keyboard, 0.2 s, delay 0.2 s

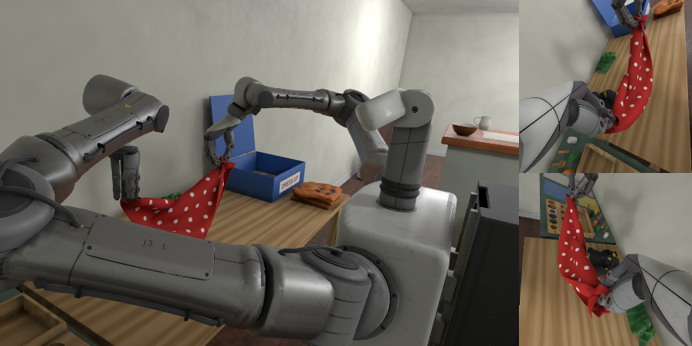R -95 304 1024, 13 99 3, -96 14 -26, 0, tips 17 42 134, 26 58 136, 4 59 137, -11 52 131. L -268 303 719, 4 99 -13, 25 -14 -96, 0, tips 18 -48 133, 27 -55 136, 5 -50 135, -11 -52 131. Base. Camera 1426, 2 31 95, 100 -7 0

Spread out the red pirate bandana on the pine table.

R> d2 r1 w4
